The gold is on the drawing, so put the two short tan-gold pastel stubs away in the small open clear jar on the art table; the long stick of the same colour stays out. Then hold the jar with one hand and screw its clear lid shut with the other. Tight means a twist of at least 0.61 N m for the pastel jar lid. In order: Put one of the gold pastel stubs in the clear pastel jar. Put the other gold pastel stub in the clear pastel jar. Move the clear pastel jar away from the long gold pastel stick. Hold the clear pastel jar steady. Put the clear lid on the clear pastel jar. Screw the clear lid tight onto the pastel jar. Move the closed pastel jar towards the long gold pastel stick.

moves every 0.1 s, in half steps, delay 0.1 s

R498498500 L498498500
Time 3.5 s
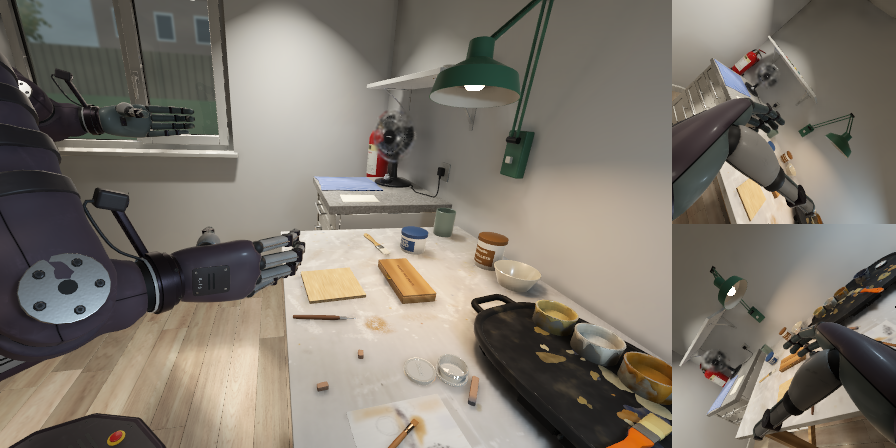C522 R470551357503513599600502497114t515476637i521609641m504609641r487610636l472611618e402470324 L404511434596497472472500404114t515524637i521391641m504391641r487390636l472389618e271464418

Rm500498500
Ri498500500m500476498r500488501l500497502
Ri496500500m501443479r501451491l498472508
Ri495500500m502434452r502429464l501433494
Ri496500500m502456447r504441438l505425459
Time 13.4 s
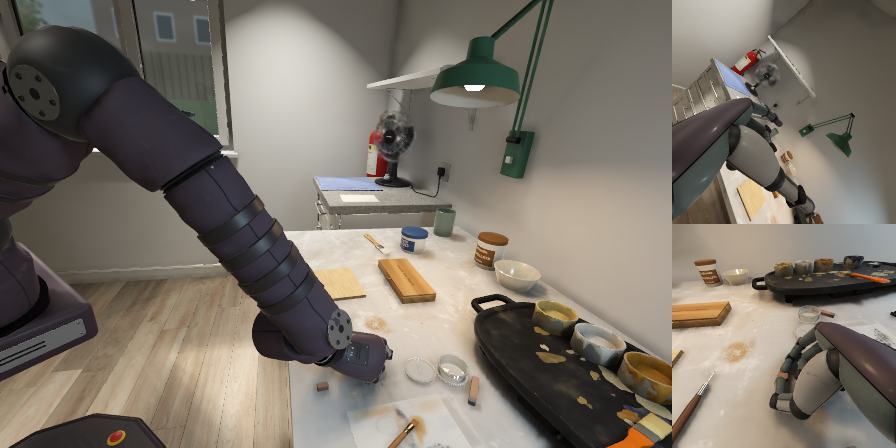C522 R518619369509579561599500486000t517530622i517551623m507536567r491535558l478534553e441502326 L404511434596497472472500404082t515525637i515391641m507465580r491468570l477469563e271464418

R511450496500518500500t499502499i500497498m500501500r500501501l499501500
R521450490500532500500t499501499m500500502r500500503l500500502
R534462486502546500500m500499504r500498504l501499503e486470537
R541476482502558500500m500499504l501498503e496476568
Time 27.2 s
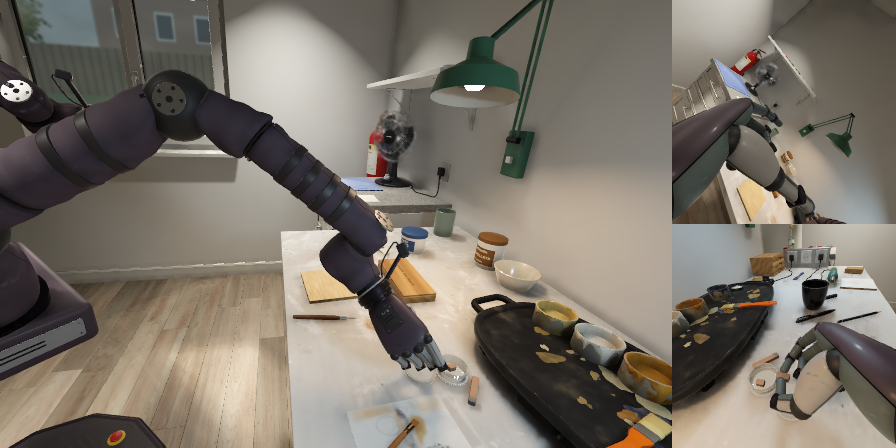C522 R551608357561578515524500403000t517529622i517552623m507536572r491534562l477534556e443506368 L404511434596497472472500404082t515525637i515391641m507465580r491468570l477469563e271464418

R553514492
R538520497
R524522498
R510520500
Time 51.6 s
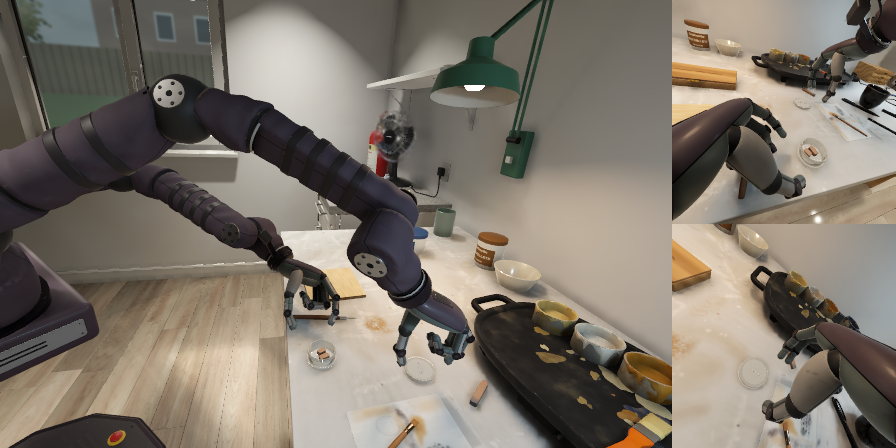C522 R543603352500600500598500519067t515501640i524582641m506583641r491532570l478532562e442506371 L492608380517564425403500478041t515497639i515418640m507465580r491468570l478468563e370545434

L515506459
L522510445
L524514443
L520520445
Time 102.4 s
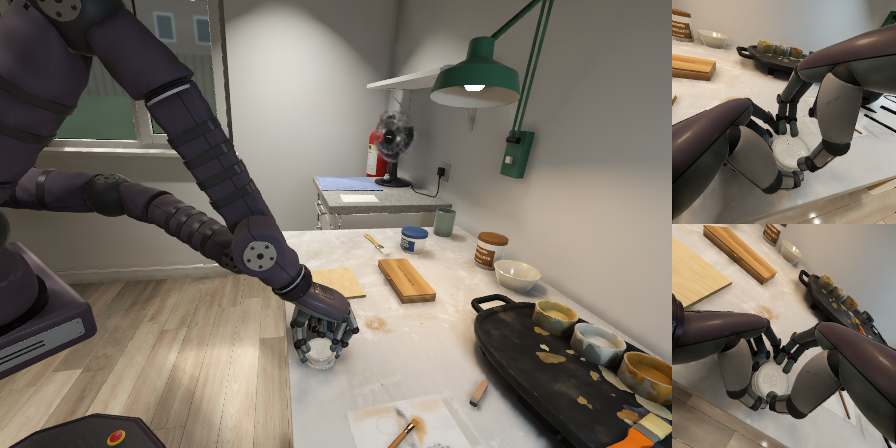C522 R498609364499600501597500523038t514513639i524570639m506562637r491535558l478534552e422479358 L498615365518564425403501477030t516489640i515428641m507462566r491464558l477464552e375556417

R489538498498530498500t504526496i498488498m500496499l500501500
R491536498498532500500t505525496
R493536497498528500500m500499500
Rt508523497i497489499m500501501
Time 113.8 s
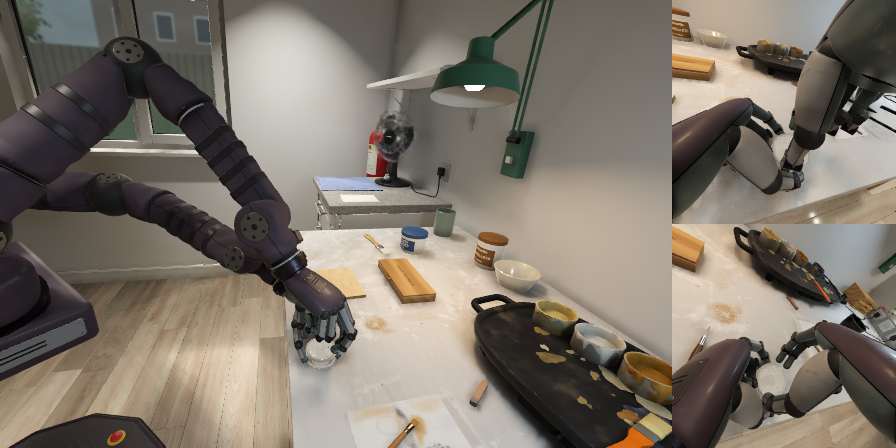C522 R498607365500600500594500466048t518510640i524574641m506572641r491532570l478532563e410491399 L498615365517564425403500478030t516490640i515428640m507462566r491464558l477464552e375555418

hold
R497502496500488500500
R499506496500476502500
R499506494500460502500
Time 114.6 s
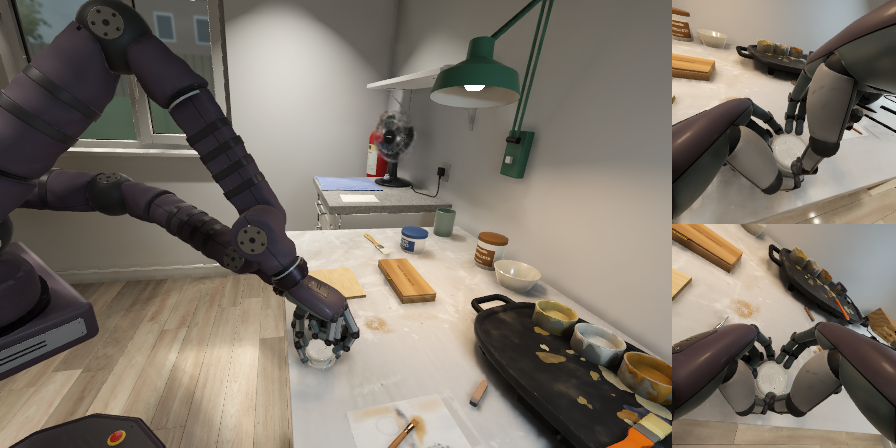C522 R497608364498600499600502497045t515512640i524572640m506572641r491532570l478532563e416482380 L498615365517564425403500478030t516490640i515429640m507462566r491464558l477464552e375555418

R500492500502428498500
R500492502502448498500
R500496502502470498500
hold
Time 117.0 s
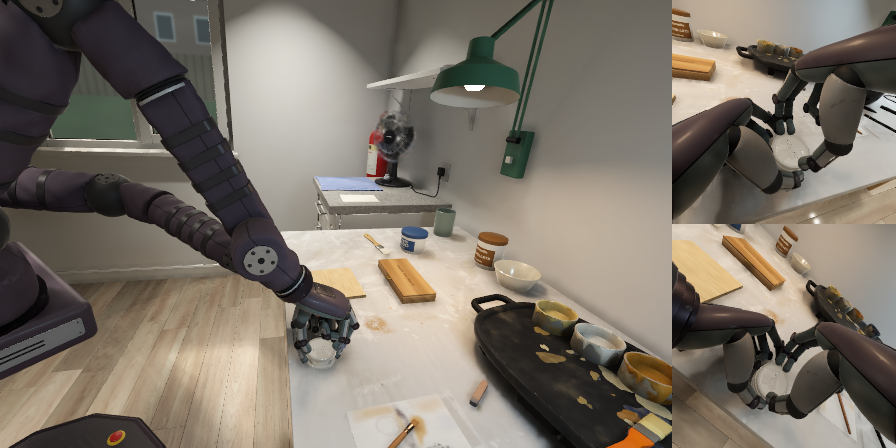C522 R499609365501600501594498534040t514512639i524568639m506565639r491533567l478533559e423479350 L498615365518564425403500477030t516490640i515428641m507462566r491464558l477464552e375556417

R484542499497546505500t502514499i499497501m500496500r500501497l500501497
R486540499496542503500t504514499r500501497
Rt507515499i498497501m500497500r500501497l500501497
Rt509515499i498497501m500498500r500501497
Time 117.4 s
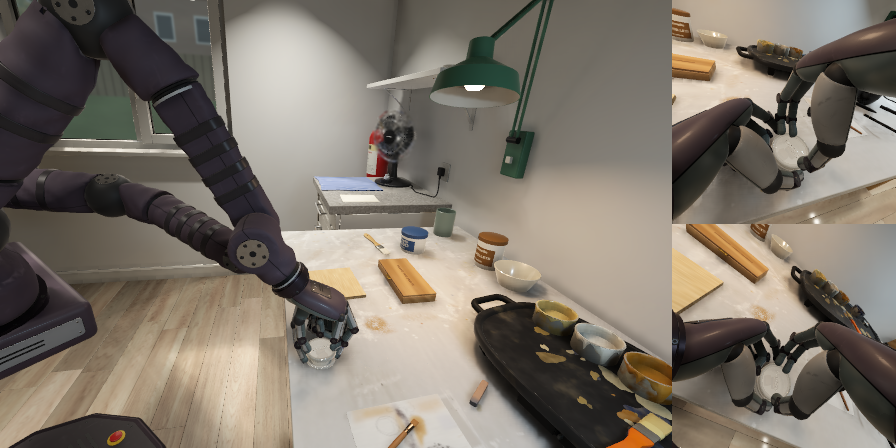C522 R498609365501600501599498513036t506514638i525567638m506562638r491534563l478534556e421480363 L498615365518564425403500478030t516489640i515427641m507462566r491464558l477464552e375556417

Rt510513500i499498501r500501497l500501498
Rt509510501i499500502m500501501r500501497l499501498
R489538496499504504500t509507501i499501502m500502501r500501498
Rt509506501i499502502m500503502
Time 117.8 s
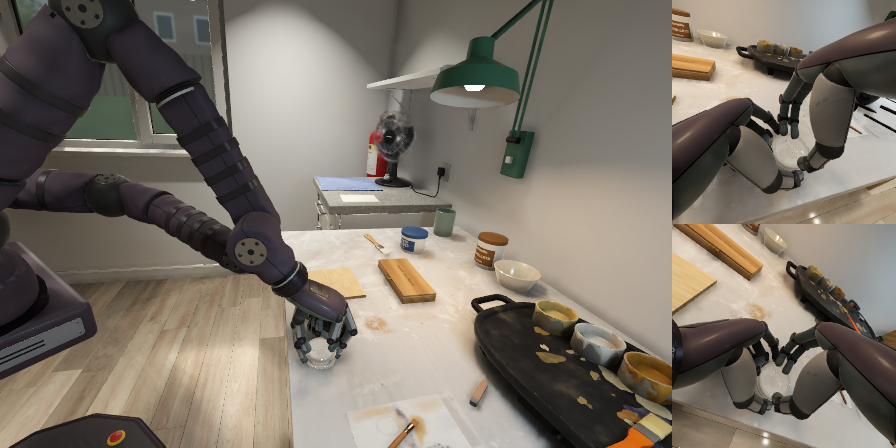C522 R498609365501600500600499510033t506515638i524566638m506561638r491535559l477535553e420480367 L498615365518564425403500478030t516489640i515427641m507462566r491464558l477464552e375556417

Rt509504501i500503502m500504502r500500501l500500501
R489540496498504502500t509503501r500499502l501499502
R487540496498516502500t509502501i500504503m500505502r500499504l501498503
R487540498498530502500t509503501r500499504l501498503
R487540498499542504500i499503503m500504502l500499502
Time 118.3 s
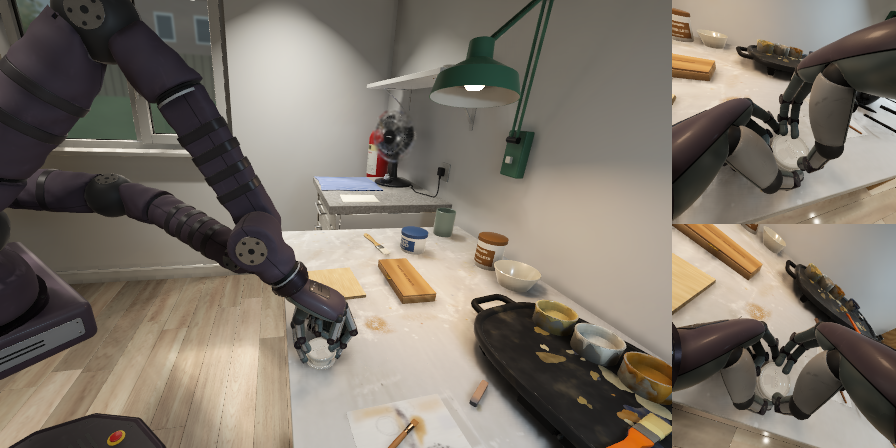C522 R498609365501600500600499508033t506515638i524566637m506561638r491535561l478534555e420480368 L498615365518564425403500478030t516489640i515427641m507462566r491464558l477464552e375556417

R488540500499546504500t510503502
R488538500499536504500t511503502m500502502r500500499
L500500500
R488538500500512502500m500502502
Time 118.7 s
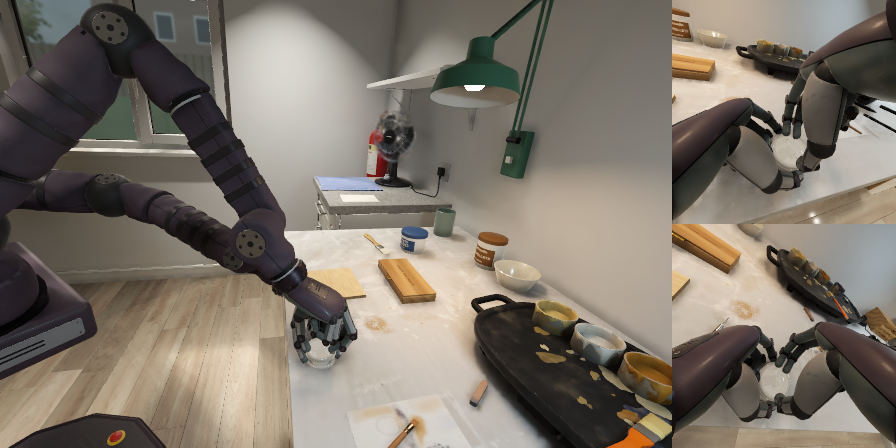C522 R498609365501600500599499488032t502516638i524563637m506563638r491534563l478533556e417485383 L498615365517564425402500478030t516489640i515427641m507462566r491464558l477464552e375556417

R488538500t513501502m500503503r500500501
Rt513500502i500507504r500499502l500500501
Ri500507503r500499503l500500502
R488538500501510504500t513499502m500504503r500499503l500499502
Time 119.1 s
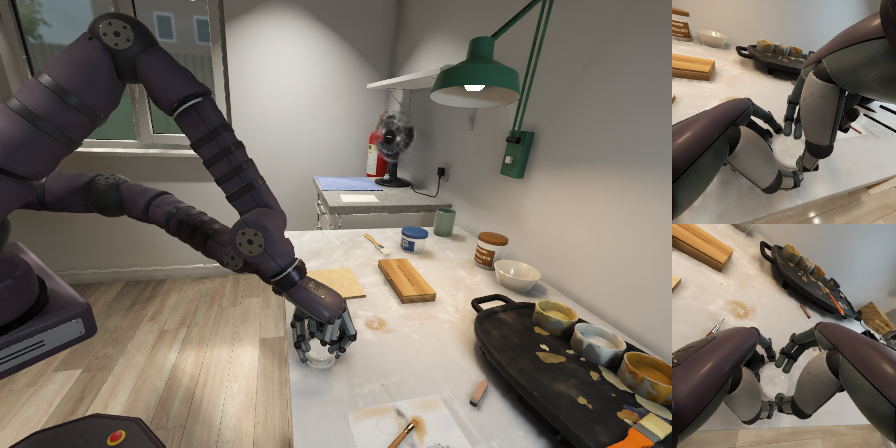C522 R498609365502600500599498484031t502517637i524563637m506563638r491534563l478533557e416486386 L498615365517564425402500478030t516489640i516427641m507462566r491464558l477464552e375556417

R488538500501520504500l500499502
R488538500501530504500r500499502l500499502
R488538502501536504500t514498502
R488538502501532504500r500500502
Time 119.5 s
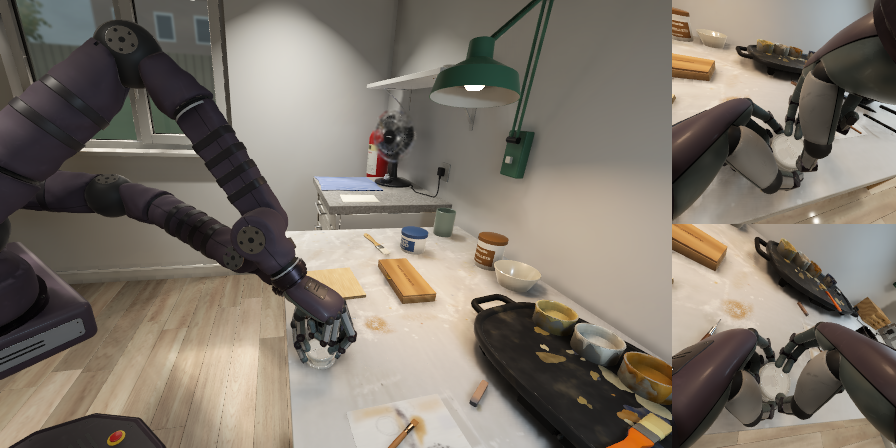C522 R498610365501600499598499480031t501517637i524563637m506563637r491533566l478532559e415488391 L498615365517564425402500478030t516489640i516427641m507462566r491464558l477464552e375556417

R489538504503524504500l500500501
L500500500
R488538502503508504500i500508504
hold
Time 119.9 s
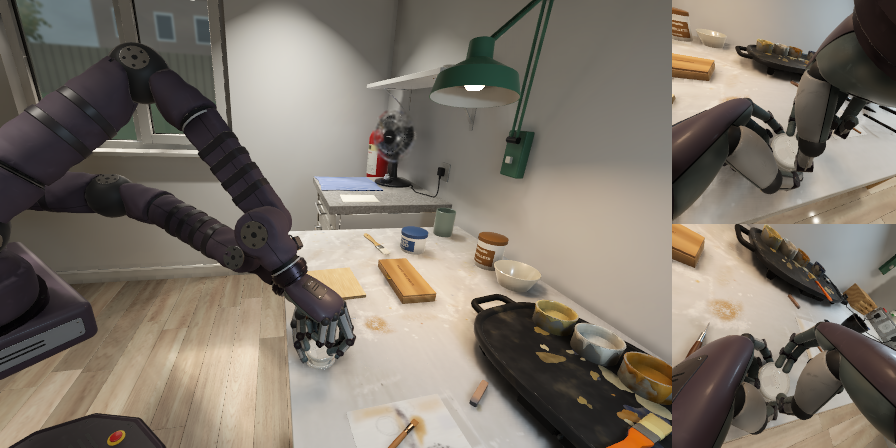C522 R498610364501600499594499466031t500517637i523563637m506563637r491533568l478532561e412493400 L498615365517564425402500478030t515489640i516427641m507462566r491464558l477464552e375556417

hold
R489534504501502504500t514498502m500505503l500500501 Lt502474495i502532488
R488530502501498504500t514497502i500509504m500507503r500499501 Lt503468494i503538485
R490524502503492504500t514495502i500510504m500509503r500499502l500500501 Lt503468493
R492516501503486504500m500510503l500500501
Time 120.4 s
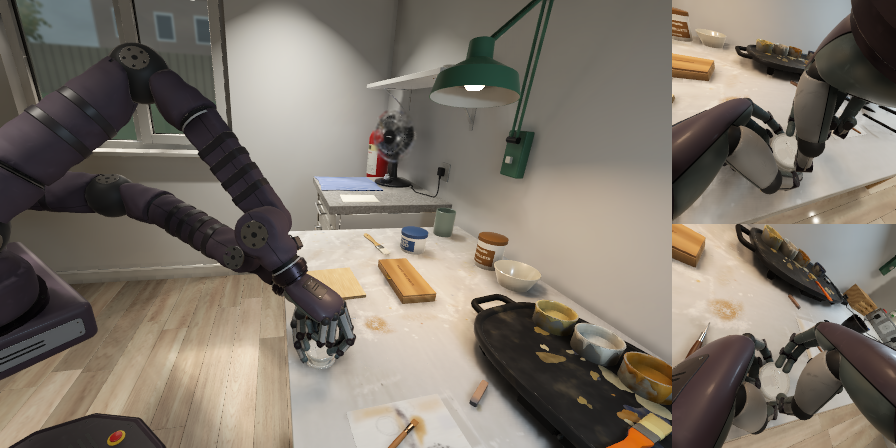C522 R498610364501600499595499467031t501517637i523563637m506563637r491532569l478532562e412493400 L498615365517564425402500478029t515488640i515427641m507462566r491464558l477464552e375556417

R494508501503482504500t516494503i500511505m500511504 Li504537485
R498500500502480502500t513491503i500516505m500514504 Lt503475496i503529490
R497490496504480499500t513482502i501526504m500523503 Lt501492499i501510498
R497482492512484498500t510480500i501529502m500524502 Lt499501500i499499500
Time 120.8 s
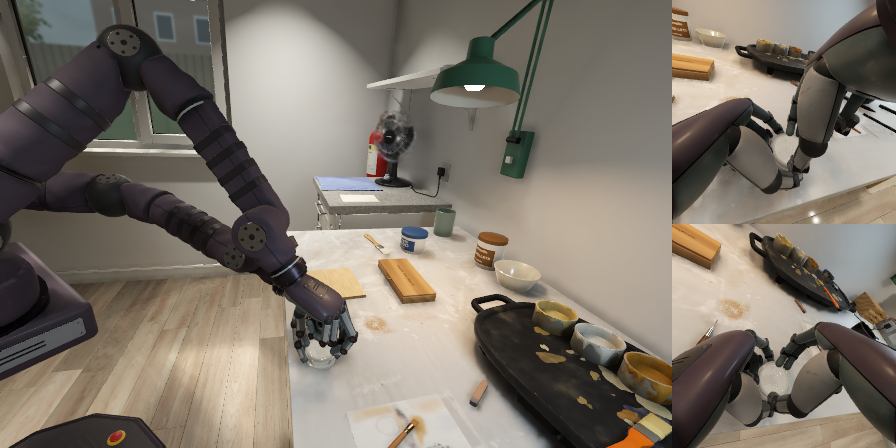C522 R498609364500600500597500477043t514512640i522568639m506573640r491532570l478532563e414488392 L498615365517564425402500478029t516489640i515427641m507462566r491464558l477464552e375556418

R491478483523494494500t508481499i501520500m500512500 Lt499503500i499497500
R483478475537504491500t505483498i500498499m500497499 Lt499504500i499494500
R480484469545512490500t502485498i500491500m500492500 L498498498t500507500i500490500m500502506r500502505l501502504
R482488467548514487500t501487498m500494500e514468312 L498498500t499507500i500490500m500503509r500502506l501504507
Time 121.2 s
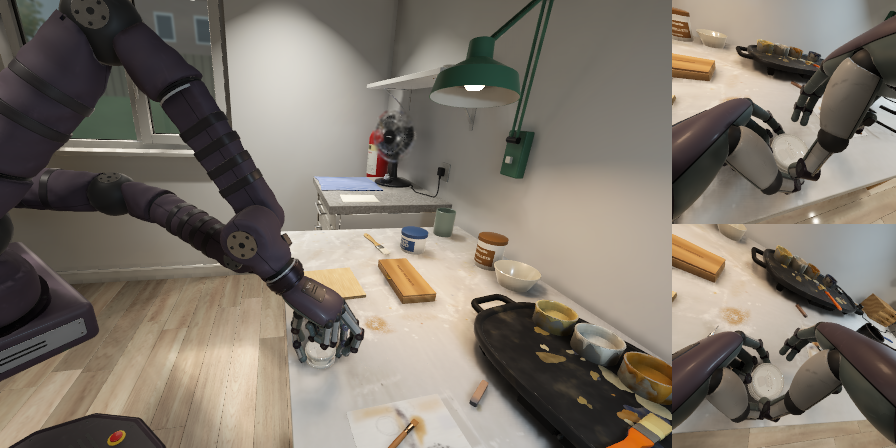C522 R497606362503599512598499480073t522501640i524589641m506588641r491532570l478532563e416480374 L498615365517564425402500478036t515494640i515424641m507462566r491464558l477464552e375555418

R486488468550516485500t499489499e507484340 L497492505t499505500i500492500m500503509r500502506l501503508
R486488468554516484500t497494499e507498371 L493480516m500500507r500501507l500501506
R486488470554518484500t494507501e508506401 L489464530i500502500m500500505r500502506
R485492474546514487500t494510501e510510431 L484446546t500498500i500504500l500500502
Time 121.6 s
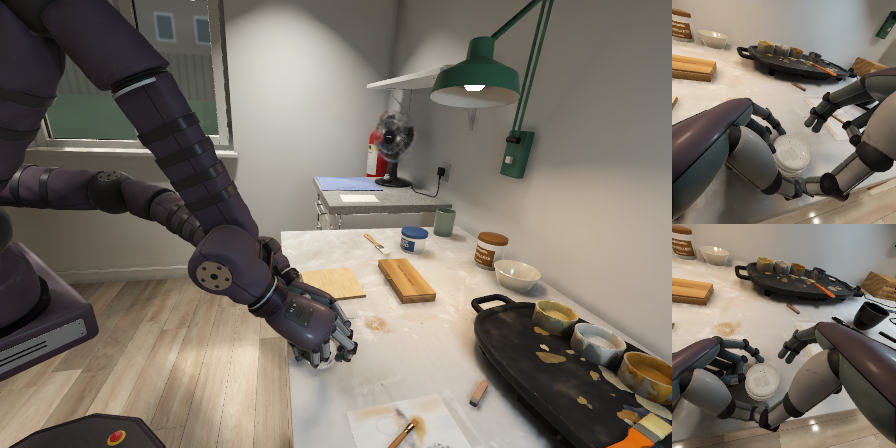C522 R496605358512592537596499471080t520490638i524584641m506584641r491532570l478532563e419476347 L498614366517564425403500478046t515500640i515415641m507465577r491467567l478468561e375554419

R487494484537510491500t496509501e510510455 L478430557m500500502r500501502
R490498492521506494500e510510476 L467418565
L456408571t500499500
L447402575
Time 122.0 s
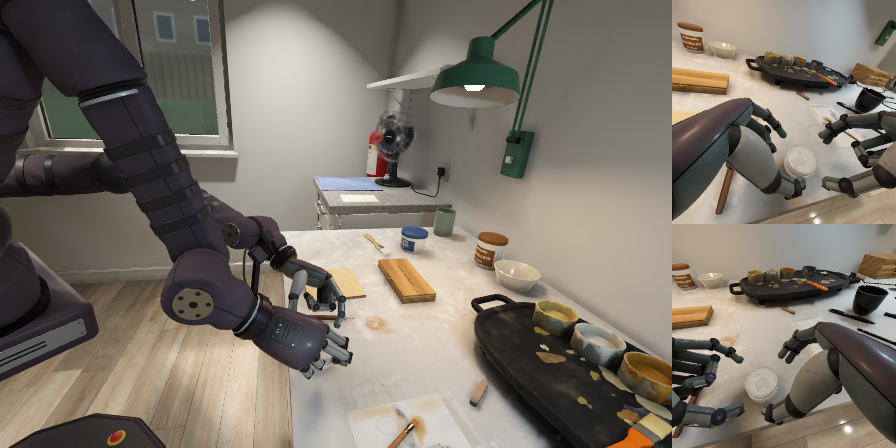C522 R495604356519583553594500466070t515500640i524584641m506584641r491532570l478532563e420477338 L495603375518564425403500477042t515498640i515419641m507465580r491468570l478468562e372545428

L443398578
L443400576
R498498498 L448406569
L457424555
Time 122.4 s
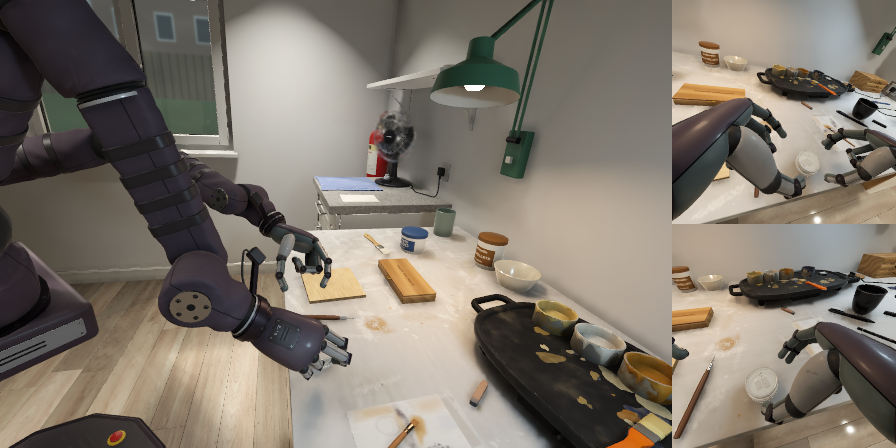C522 R495604356519582554594500466069t515500640i524584641m506584641r491532570l478532563e420477337 L486588388518564425403500477041t515498640i515419641m507465580r491468570l478468562e364530442

L468444538
L480468522
hold
hold
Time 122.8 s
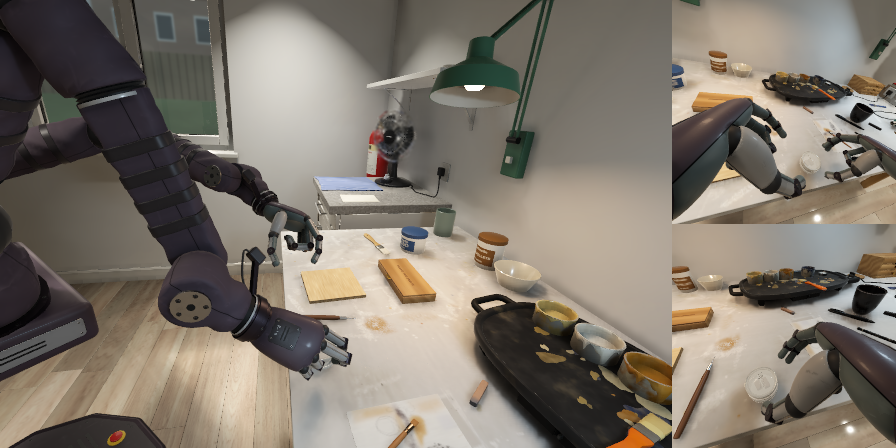C522 R495604356520582554594500466069t515500640i524584641m506584641r491532570l478532563e420477337 L482579394518564425403500477041t515498640i515419641m507465580r491468570l478468562e358523448

hold
hold
R499502504
R502508512
R506516521
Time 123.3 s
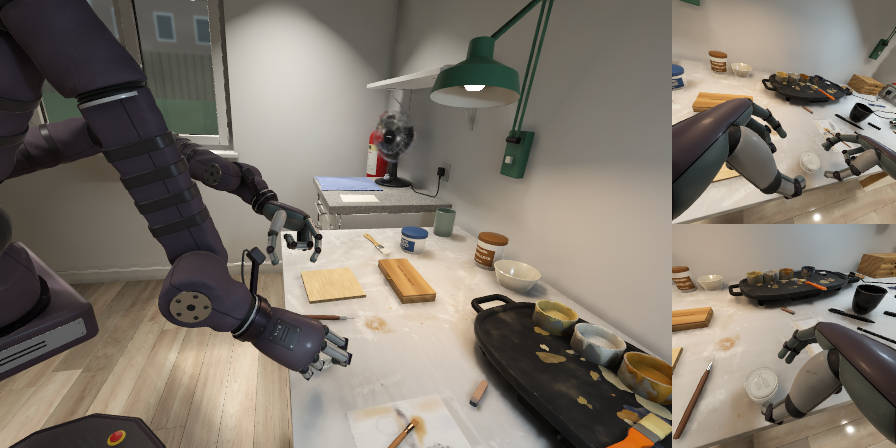C522 R495604356520582553594500466069t515500640i524584641m506584641r491532570l478532563e420477337 L482579394517564425403500478041t515498640i515419641m507465580r491468570l478468562e357523449

R507524529
R507528529
R505530528
R504528522
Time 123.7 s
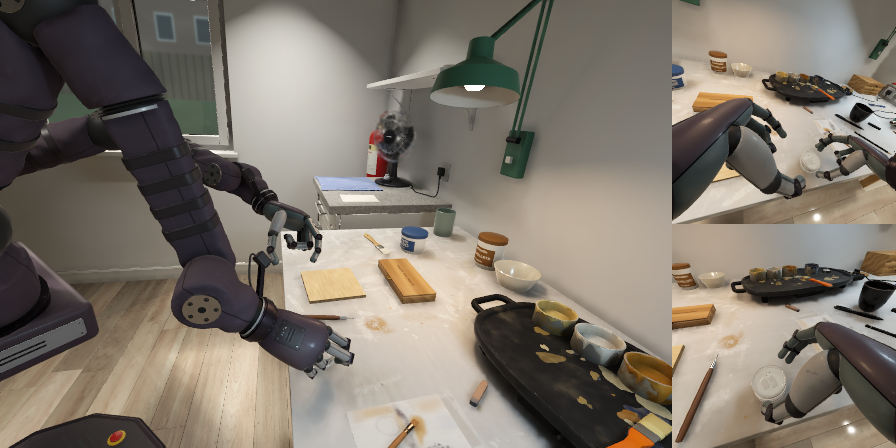C522 R496608361519582554594500466069t515500640i524584641m506584641r491532570l478532563e424480340 L482579394517564425403500478041t515498640i515419641m507465580r491468570l478468562e357523449

R503526516
R502522512
R501516508
hold
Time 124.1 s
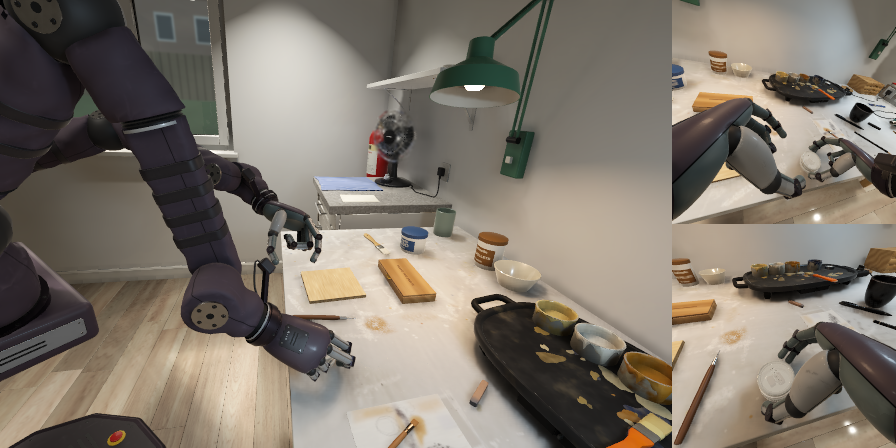C522 R497613363519582554594500466069t515500640i524584641m506584641r491532570l478532563e428483343 L482579394517564425403500478041t515498640i515419641m507465580r491468570l478468562e357523449

hold
hold
Rt500504500i500495500m500495500
hold
Rt500504500i500495500m500495500
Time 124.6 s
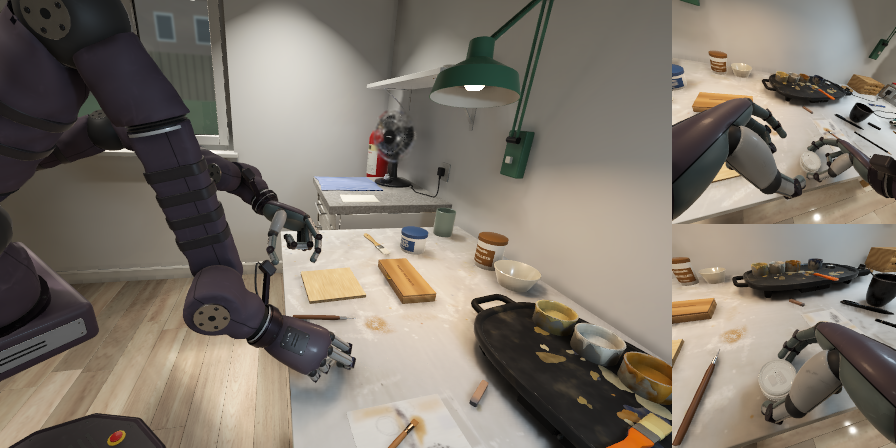C522 R497613364520582554594500466067t515501640i524583641m506583641r491532570l478532563e429484344 L482579394517564425403500478041t515498640i515419641m507465580r491468570l478468562e357523449

Rt500503500i500495500m500495500
Rt500503500i500494500m500494500
Rt500503500i500494500m500494500
Rt500498500i500499500m500494500
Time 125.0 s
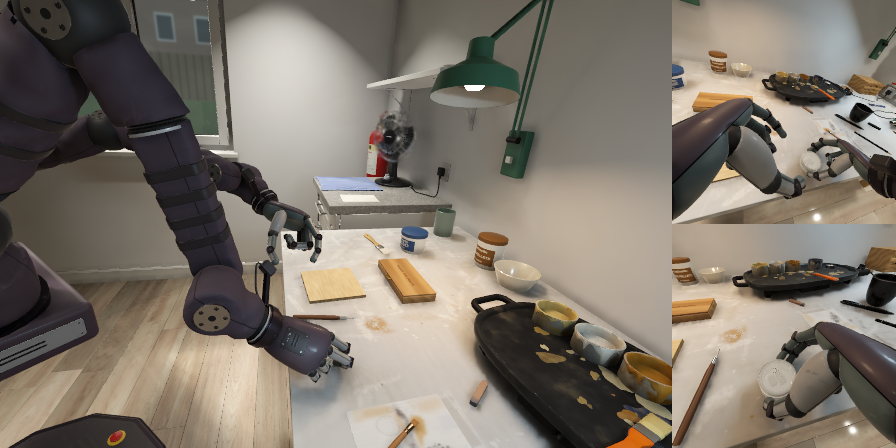C522 R497614364520582553594500466056t515505640i524576641m506575641r491532570l478532563e429484344 L482579394517564425403500478041t515498640i515419641m507465580r491468570l478468562e357523449

Ri500500499m500494499
Rt500503500i500497499m500499499
Rt500509500i500495499m500499499r500501498l500500499
Rt500513499i499494499m500498499r500500496l500500497
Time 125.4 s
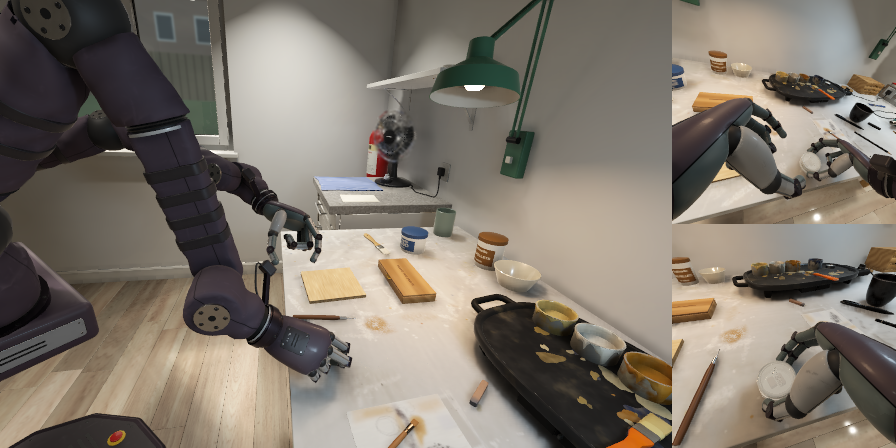C522 R497614364520582553594500466054t516503640i524574640m506571641r491532570l478532563e429484344 L482579394517564425403500478041t515498640i515419641m507465580r491468570l478468562e357523449

Ri499493499m500495498r500500496
Rt500511499i499492498m500494498r500500496l500501497
Ri499491498m500493498r500501496l500501497
Rl500501497
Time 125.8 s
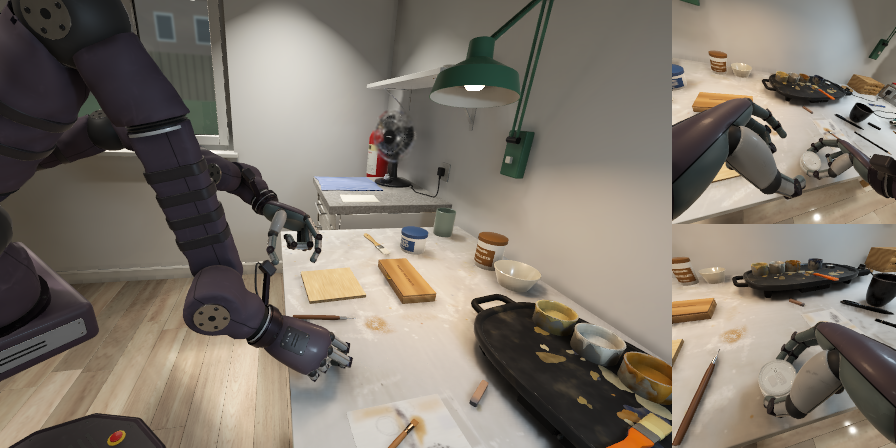C522 R497614364520582553594500466051t515508640i524574641m506572640r491532566l478532559e429484344 L482579394517564425403500478041t515498640i515419641m507465580r491468570l478468562e357523449

Rr500501497l500501497
Rm500494499r500501497l500501497
hold
Rr500501497l500501497
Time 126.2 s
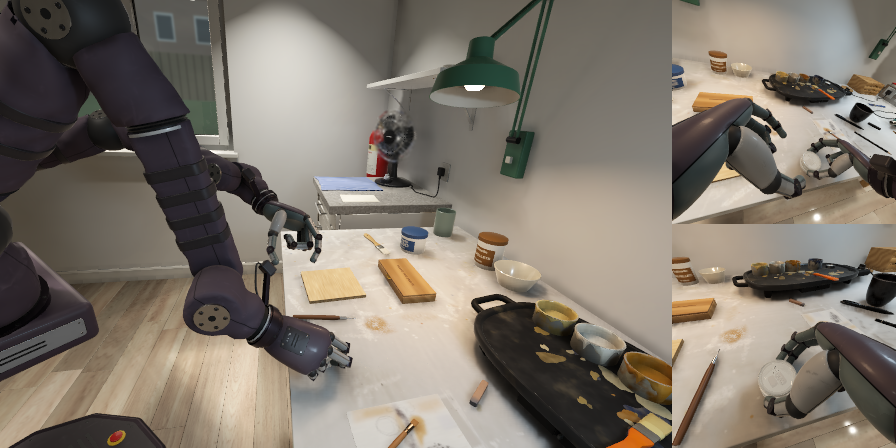C522 R497614364520582553594500466051t515507640i524574640m506572640r491533562l478533556e429484344 L482579394517564425403500478041t515498640i515419641m507465580r491468570l478468562e357523449

hold
hold
R498494498r500502499l499501499
R502488500
